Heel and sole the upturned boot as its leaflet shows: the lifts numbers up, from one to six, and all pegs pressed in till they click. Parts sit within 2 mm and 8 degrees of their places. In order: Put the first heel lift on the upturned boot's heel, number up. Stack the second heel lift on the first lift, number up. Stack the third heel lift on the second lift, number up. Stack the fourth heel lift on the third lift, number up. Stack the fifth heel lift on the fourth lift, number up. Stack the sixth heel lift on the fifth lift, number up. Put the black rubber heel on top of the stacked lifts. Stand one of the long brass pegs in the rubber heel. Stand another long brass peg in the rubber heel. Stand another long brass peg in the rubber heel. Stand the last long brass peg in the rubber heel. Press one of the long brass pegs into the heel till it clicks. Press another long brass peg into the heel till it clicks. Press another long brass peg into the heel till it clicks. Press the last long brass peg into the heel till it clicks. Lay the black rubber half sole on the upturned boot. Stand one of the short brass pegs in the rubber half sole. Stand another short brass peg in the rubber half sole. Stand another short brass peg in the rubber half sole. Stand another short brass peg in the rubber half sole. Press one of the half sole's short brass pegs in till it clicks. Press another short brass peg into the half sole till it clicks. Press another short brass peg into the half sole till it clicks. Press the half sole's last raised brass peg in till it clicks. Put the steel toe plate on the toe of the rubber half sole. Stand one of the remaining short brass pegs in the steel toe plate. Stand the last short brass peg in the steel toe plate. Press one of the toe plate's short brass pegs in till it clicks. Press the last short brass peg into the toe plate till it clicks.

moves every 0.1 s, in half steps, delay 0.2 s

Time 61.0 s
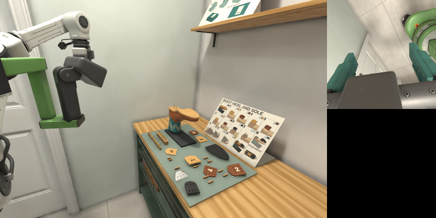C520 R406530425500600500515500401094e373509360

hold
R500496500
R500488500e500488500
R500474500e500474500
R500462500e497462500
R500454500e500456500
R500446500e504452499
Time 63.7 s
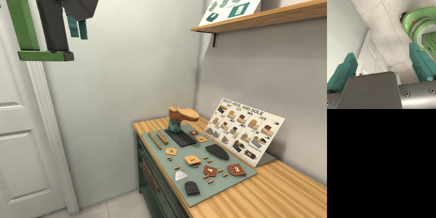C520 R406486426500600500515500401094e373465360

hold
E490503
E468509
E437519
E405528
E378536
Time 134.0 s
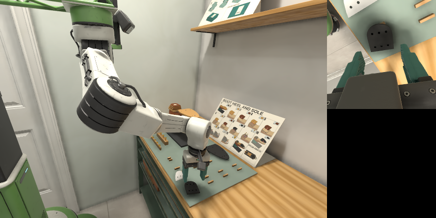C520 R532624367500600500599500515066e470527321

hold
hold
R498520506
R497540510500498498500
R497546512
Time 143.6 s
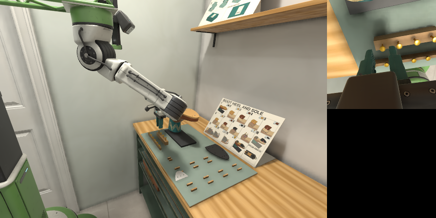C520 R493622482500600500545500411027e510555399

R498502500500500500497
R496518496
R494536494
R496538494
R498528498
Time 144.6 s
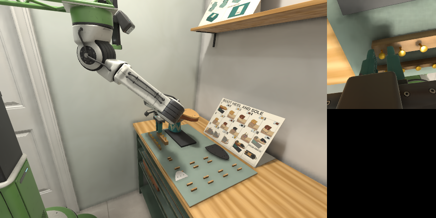C520 R492630481500600500545500411021e507558398

hold
hold
hold
hold
R500494500500500500495
R500476500
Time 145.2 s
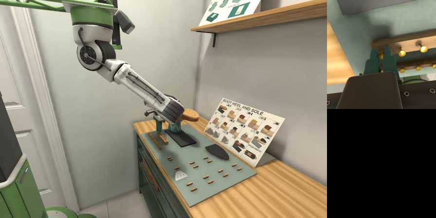C520 R492630481500600500545500411011e507559398

R500454500e516478499
R506430502
R514414505
R525402511
R531394514e533444514
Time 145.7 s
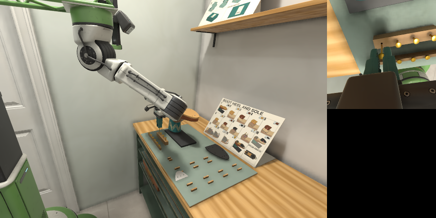C520 R493619482500600500545500411011e510555398

R537388516
R537386518
R537388516e533424518
R537388516e537398518
R537388518e529404518
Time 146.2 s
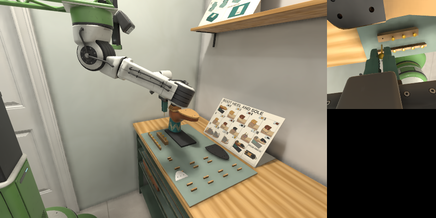C520 R502590486500600500545500411011e518541401

R539396520e523402515
R553428523e517412513
R568462528e509442516
R564496529
R549518523
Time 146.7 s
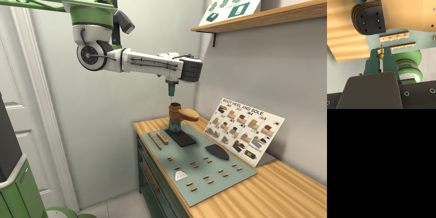C520 R514566491500600500545500411011e525516405

R529530512
R512530505
R502520500
hold
hold
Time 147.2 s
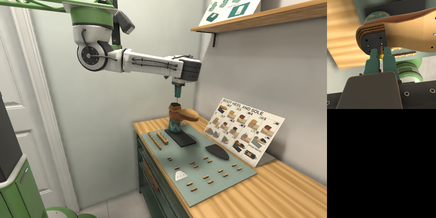C520 R523571495500600500545500411011e525516409

R500498500
hold
R504502502
R506504504502500502500
R506506504504500502500
R506506504
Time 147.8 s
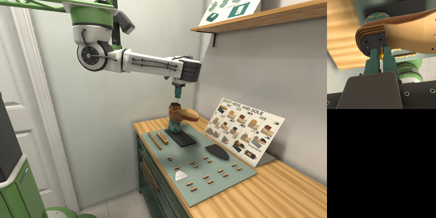C520 R524572495500600500545500411011e525517409

R504508502
R502508502
R500510500
R500510500
R500510500
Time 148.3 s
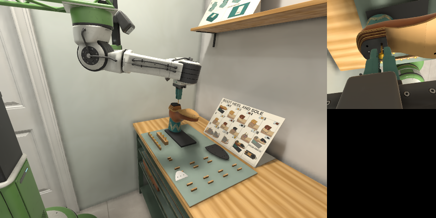C520 R525574496499600502545502411011e524518409

R500510500
R500510500
R500510500
R500510500
R498510500
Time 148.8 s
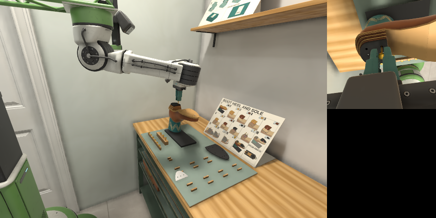C520 R525577496499600502545502411011e524520409

R498510500
R498510500500500502510
R500508500500500502507
hold
hold
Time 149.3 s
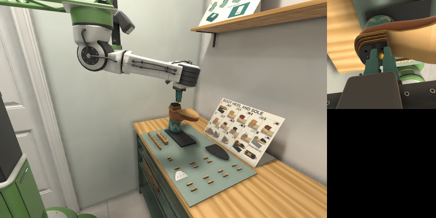C520 R525579496499600502545502411011e524522409

R498500498
hold
hold
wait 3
R494482496500500500503e504482494
R483466489e503480488
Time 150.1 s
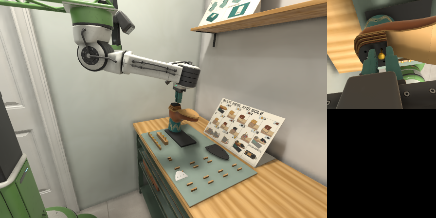C520 R525579496499600502545502411018e524522409

R458468466e502490470
R431488446e499504454
R420522438e495522450
R427554444498500500500e490540457
R443588455498500500500e484556467
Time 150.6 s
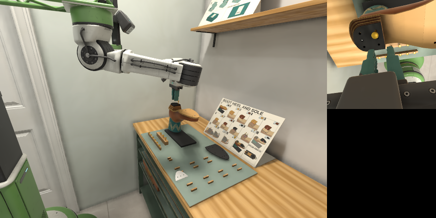C520 R516574489499600502545502411021e524520402

R458608468e481564475
R467620474498500500500e477568481
R467620476e473568485
R469614476e473562483
R473602477500500498500e473554485
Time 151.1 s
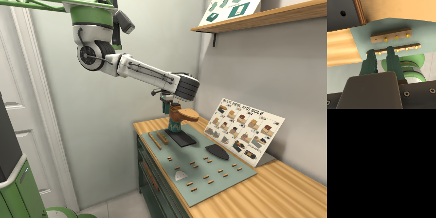C520 R502598479499600501545501411021e520534394

R479576483e479540491
R485548489
R494524494
hold
hold
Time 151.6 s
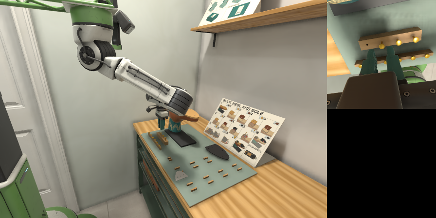C520 R496621474500600500545500411021e514547391

hold
R500518500
R500534500
R500536500
R500526502
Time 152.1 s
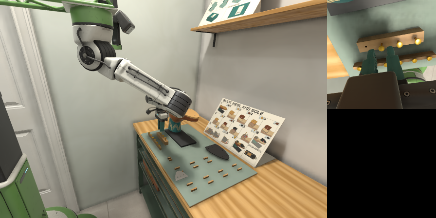C520 R496625473500600500545500411021e513548391

R500516500
R500508500500500500486
hold
R500500500
hold
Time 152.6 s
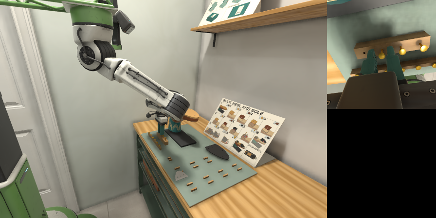C520 R496630474500600500545500411021e512551392

hold
hold
R500496500500500500495
R500476500500500500495
R500452500e514474499
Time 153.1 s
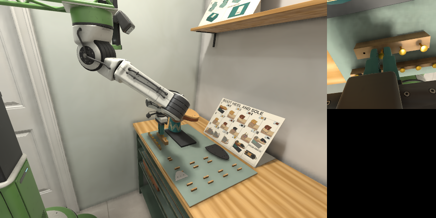C520 R496630474500600500545500411011e511551392

R504430506e520462503
R511414513e523458509
R519402523e527452519
R526392531e529444526
R526388535e528440531
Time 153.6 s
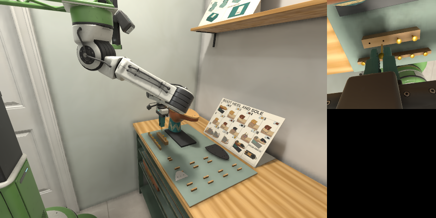C520 R497613475500600500545500411011e515544392

R528388535e526434531
R528388535
R528388535
R528390535
R532398538
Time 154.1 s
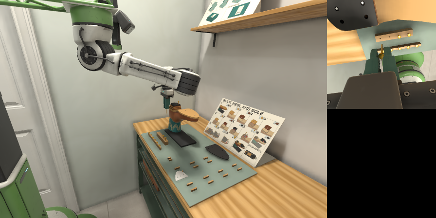C520 R505584485500600500545500411011e522528399

R543428550e507450550
R549464561e503462554
R547498557e497488552
R536518544e494508540
R521530525e495516522
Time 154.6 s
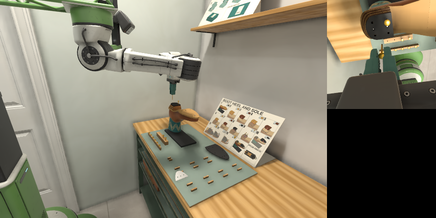C520 R515565497500600500545500411011e525515411

R509532512e497518510
R504518502e498510502
R500506500e500502498
hold
hold
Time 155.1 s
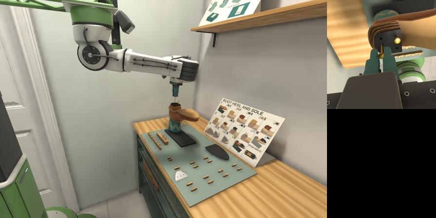C520 R519571502500600500545500411011e524517416

hold
R504502500500500502500
R506504502
R508506504502500504500
R508506506502500504500
R506506504
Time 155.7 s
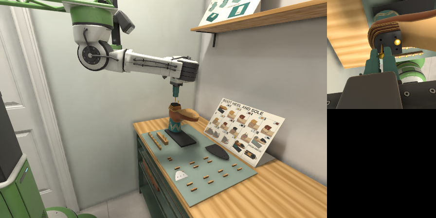C520 R520572502499600500545501411011e524517416

R502508502500500502500
R500510500
R500510500
R500510500
R500510498
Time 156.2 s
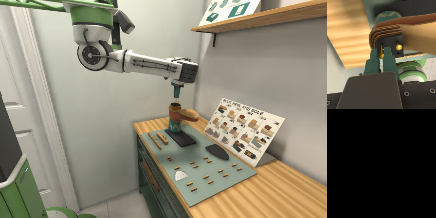C520 R521574503496600501545503411011e523519417

R500512498
R500510500
R500510500
R498510500
R498510500
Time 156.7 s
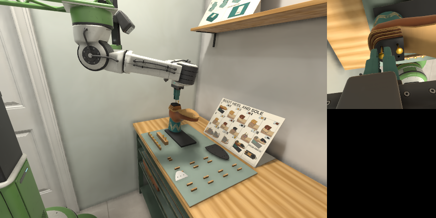C520 R522577503497600501545502411011e523521416

R500512500500500500510
R500510500500500500507
hold
hold
hold
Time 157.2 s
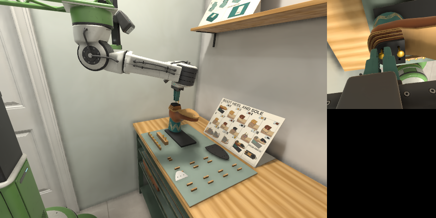C520 R522579503497600501545503411011e523522416

hold
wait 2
R496482494500500500503
R491468486
R478470461e508482462
R462484434
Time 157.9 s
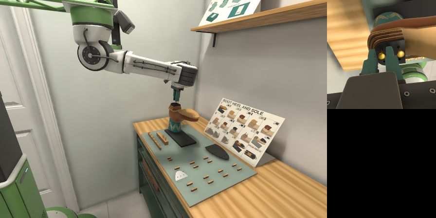C520 R521578503497600501545502411018e523522416

R449500415498500498500
R445518411
R452550421
R462580436500500500500e483550441
R471600452e479554453
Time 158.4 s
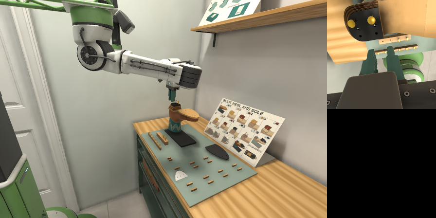C520 R511576486498600501545502411021e524522400

R476606459498500498500e478556461
R478606461e474558467
R478606463500500498500e472556467
R480598465e472548469
R480588469
